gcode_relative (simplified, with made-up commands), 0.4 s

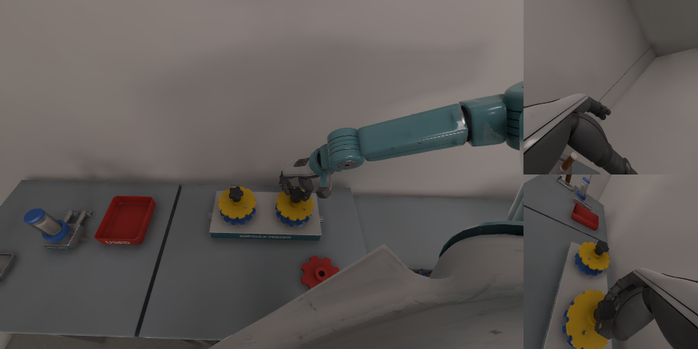R 381 -299 994, -12 -5 -99, 90 41 -13, 33, tips 15 21 124, 22 69 125, 4 70 125. L 364 376 1142, 92 -36 13, -31 -90 -29, 96, tips 15 12 123, 21 -106 124, 4 -106 125. Base. Head -28 51. Camera 89 -36 1547, 55 -30 -78, -47 -88 0

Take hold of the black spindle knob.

T1 G91 G1 X1.7 Y-0.6 Z0.0 A0.2 B-0.1 C-44.0 S18.2
